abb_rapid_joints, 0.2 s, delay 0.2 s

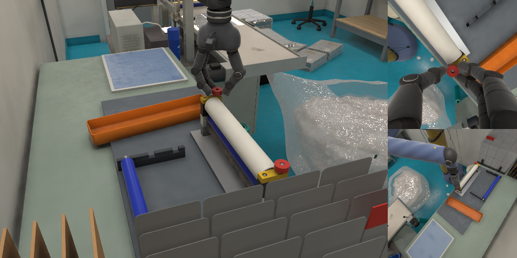R joints 68 84 -80 106 -78 -6 162, 558 -662 1031, 0 1 -100, 63 -78 0, 23, tips 0 -25 177, 15 22 178, -15 20 178. Torso joints 904. Base. Camera 1008 55 1442, -39 -74 -54, -88 47 -2
MoveAbsJ [67.6,84.4,-80.1,106.4,-78.3,-5.6,162.3], vmax, fine, tool0;
g_MoveTo 22.9;
Set_thumb [0.0,-24.6,176.6];
Set_index [15.2,21.9,177.9];
Set_middle [-15.2,19.9,177.7];
Set_torso [904.4];
Set_base [0.0,0.0,0.0];

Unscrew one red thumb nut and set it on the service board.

MoveAbsJ [68.8,84.6,-81.4,106.7,-77.9,-5.7,153.0], vmax, fine, tool0;
g_MoveTo 16.7;
Set_thumb [0.0,-19.3,175.6];
Set_index [15.2,18.8,178.0];
Set_middle [-15.2,17.1,177.3];
Set_base [0.2,0.0,0.0];
